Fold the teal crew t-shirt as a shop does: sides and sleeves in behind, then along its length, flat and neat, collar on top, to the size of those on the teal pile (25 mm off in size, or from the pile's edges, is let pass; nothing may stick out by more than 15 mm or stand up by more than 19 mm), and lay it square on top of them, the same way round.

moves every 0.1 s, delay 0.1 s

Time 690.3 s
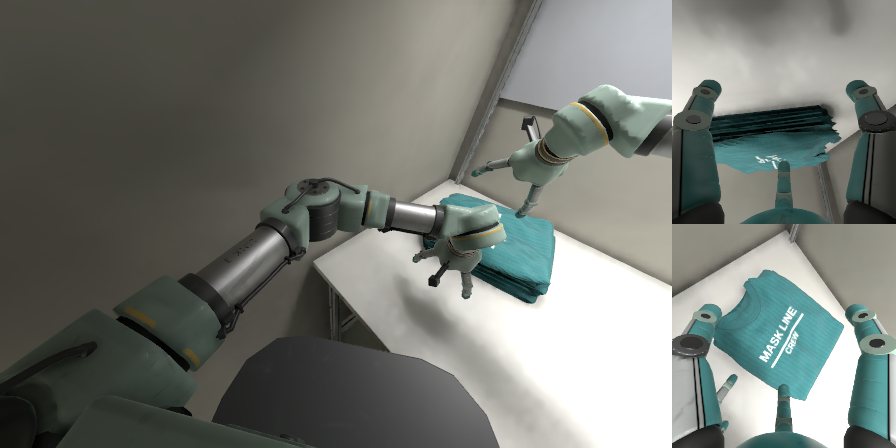C544 R611579369523581554588505453142t500418647i571541646m429540646e628527274 L576623339525591533406515531142t500582646i571459647m429459647e491564325

hold
R499498495501500500500
R501497491502500500500
R503497485503500501500
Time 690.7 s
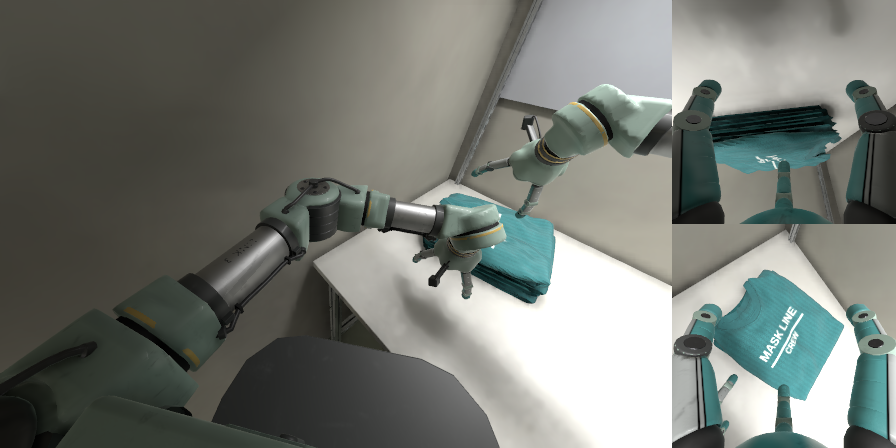C544 R611579368523581554588506453142t500418647i571541646m429541646e629527273 L576623339525591533406515531142t500582646i571459647m429459647e491564324

R504496482504500501500
R505496479505500501500
R505496477506500501500
R506496476506500501500e515505475
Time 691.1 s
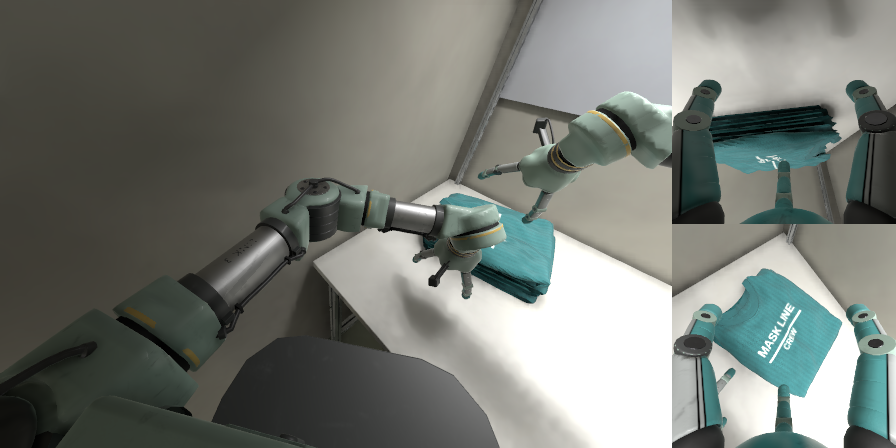C544 R613578362523578558588509454142t500418647i571541646m429541646e633529266 L576623339525591533406515531142t500582646i571459647m429459647e491564325

R506496475506500502500
R506496475506500502500
R505496475506501502500
R505496477505501501500
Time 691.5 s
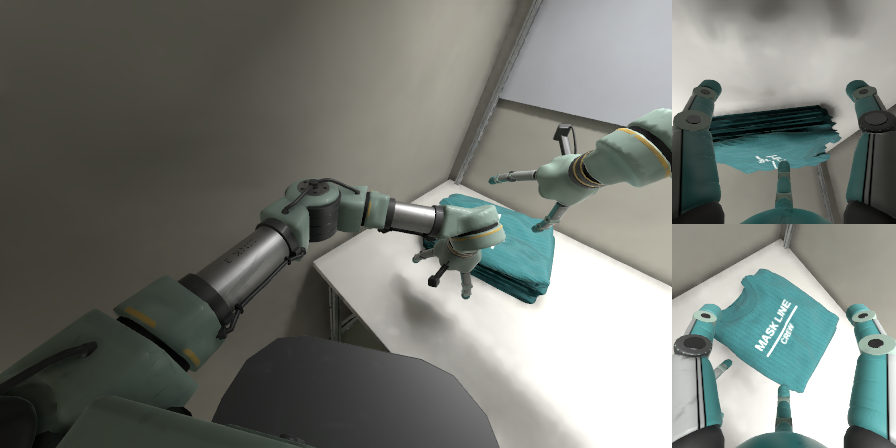C544 R616578354521574564588515454142t500418647i571541646m429541646e639531256 L576623339525591533406515531142t500582646i571459647m429459647e491564325

R505496479505500501500
R504496483504500501500
R503497486503500501500
hold
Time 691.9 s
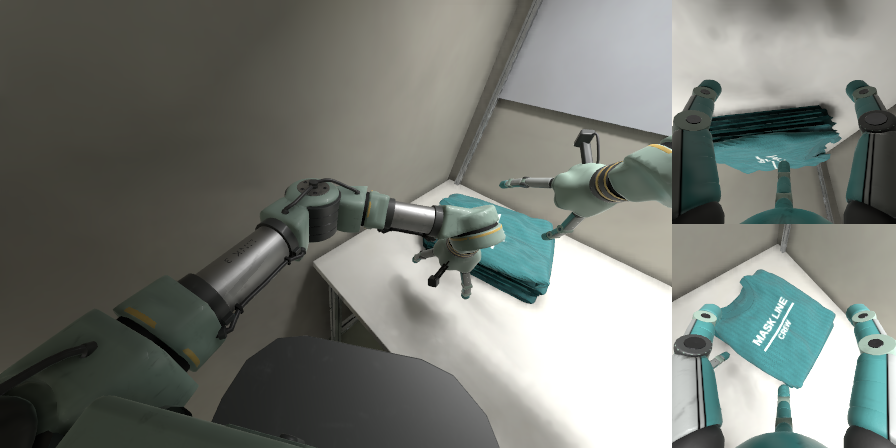C544 R617577348520571568587518455142t500418647i571541646m429541646e642534249 L576623339525591533406515531142t500582646i571459647m429459647e491564325

R499498495501500500500
hold
hold
hold
